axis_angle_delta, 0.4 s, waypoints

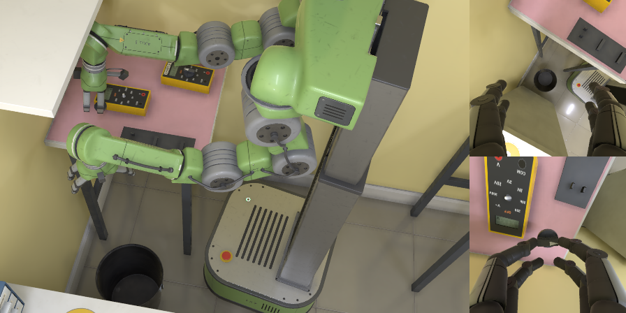R 603 79 103, 12 11 -99, -46 88 4, 30, tips 18 -22 147, 18 24 147, -18 17 145, -18 -15 145. L 460 300 141, 15 -21 -97, -76 -65 3, 126, tips 18 74 147, 18 -74 147, -18 -74 147, -18 74 147. Base. Camera -10 858 1366, 12 -51 -85, -94 -33 7

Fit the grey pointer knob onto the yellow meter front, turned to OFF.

right position: -0.9 -2.8 0.0; rotation: -0.08 0.11 -0.99 26.7; gripper: 1.4; thumb: 0.0 1.3 -0.4; index: -0.1 -1.8 -0.6; middle: 0.0 -0.9 -0.4; ring: 0.0 0.9 -0.3
left position: 0.0 0.0 0.0; rotation: 0.62 -0.78 0.04 0.1
base: 0.0 -0.1 0.0
